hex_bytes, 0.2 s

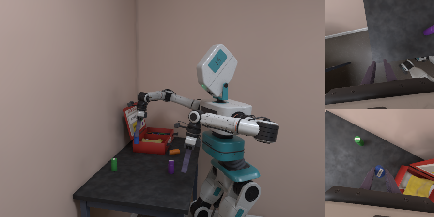R -176 476 1549, -19 98 -2, -10 0 100, 37. L 107 497 1059, -20 98 -4, 22 8 97, 29. Base. Camera 669, 0 19 98, 100 0 0

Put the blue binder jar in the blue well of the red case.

6A9ABC7927F180588ECA9800800800800800800C69800800800
